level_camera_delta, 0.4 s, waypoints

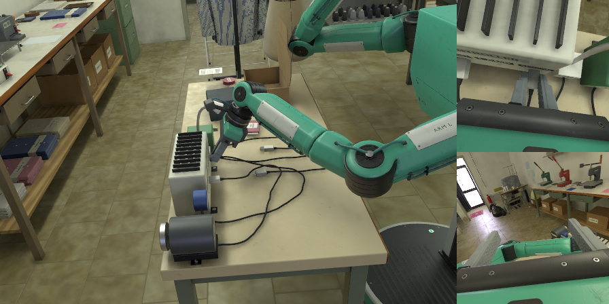R 234 216 1087, -49 7 -87, -87 6 50, 110. L -89 624 994, -53 85 -2, -2 0 100, 17. Camera 683, -4 53 85, 100 8 0

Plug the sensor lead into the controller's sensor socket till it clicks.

R500500500500500500500 L503501500500500501514
